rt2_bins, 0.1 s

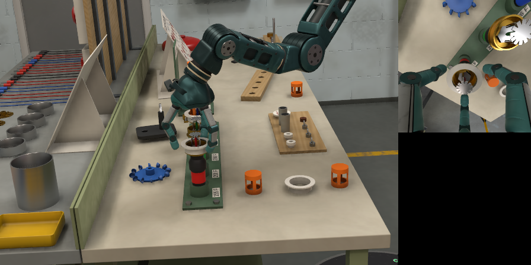R 515 343 145, 0 -1 -100, -97 -25 0, 81, tips 0 -48 152, 42 24 153, -42 24 152. Base. Camera 346 1665 668, 11 -93 -35, -99 -9 -7

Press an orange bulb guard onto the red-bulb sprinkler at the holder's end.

0 128 128 135 128 128 128 114 128 128 128 128 128 128 128 128 128 128 128 128
